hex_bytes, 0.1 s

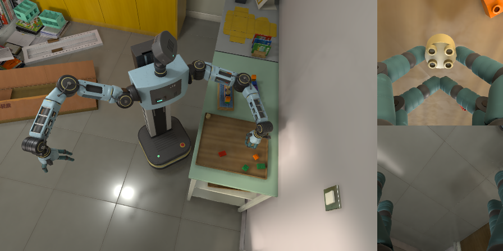R -619 1130 382, 0 100 0, 88 0 47, 112, tips 19 -66 131, 19 66 131, -19 66 131, -19 -66 131. L 459 1285 584, -12 99 1, -7 0 -100, 25, tips 19 21 130, 19 -20 131, -19 -5 126, -19 6 126. Base. Camera 1358, 5 88 48, 100 -5 0

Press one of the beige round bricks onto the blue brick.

8018067FC80080080000080080080080080080080080080080080080084D6FA7DF7E07FE71EE8A8008008008007F980D8007F280880080F80F800800800
